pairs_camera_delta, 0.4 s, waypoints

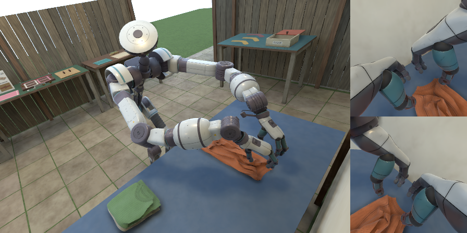R 405 212 883, 27 75 60, 86 9 -50, 56, tips 21 20 153, 30 96 155, 6 96 154. L 470 168 928, 7 88 46, -59 -34 74, 55, tips 21 -20 153, 30 -96 155, 6 -96 155. Base. Camera 828, -15 -82 -56

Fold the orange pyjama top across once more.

R: position x=+15 y=+58 z=+39 rotation rx=-1.2 ry=-1.6 rz=-2.1 grip=-1 thumb thumb_x=+0 thumb_y=+0 thumb_z=+0 index index_x=+0 index_y=+0 index_z=+0 middle middle_x=+0 middle_y=+0 middle_z=+0 | L: position x=+12 y=+61 z=+36 rotation rx=-0.9 ry=-1.3 rz=-1.3 grip=+1 thumb thumb_x=+0 thumb_y=+0 thumb_z=+0 index index_x=+0 index_y=+0 index_z=+0 middle middle_x=+0 middle_y=+0 middle_z=+0 | base forward=+0 left=+0 turn_left=+0.0
